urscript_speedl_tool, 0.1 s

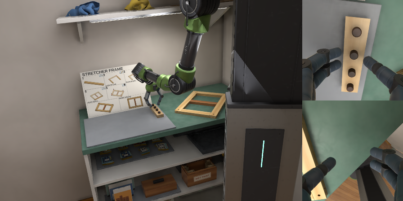R 475 575 1376, 6 100 -3, 88 -7 -46, 55, tips 0 -36 145, 12 36 147, -12 36 147. L -32 604 1427, 0 100 0, 96 0 29, 35, tips 0 26 145, 12 -26 147, -12 -26 147. Base. Camera 662, -3 38 93, 100 9 0

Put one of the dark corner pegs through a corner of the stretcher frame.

speedl(in_tool([0.000, 0.000, 0.000, 0.00, 0.00, 0.00]), a=5) # right
rq_move(143) # right
set_thumb([0.000, 0.000, 0.000]) # right
set_index([0.000, 0.000, 0.000]) # right
set_middle([0.000, 0.000, 0.000]) # right
speedl(in_tool([-0.002, -0.003, 0.034, 0.00, 0.00, 0.00]), a=5) # left
rq_move(197) # left
set_thumb([0.000, -0.035, -0.015]) # left
set_index([0.000, 0.023, -0.009]) # left
set_middle([0.000, 0.021, -0.009]) # left
set_base([0.000, 0.000, 0.00])
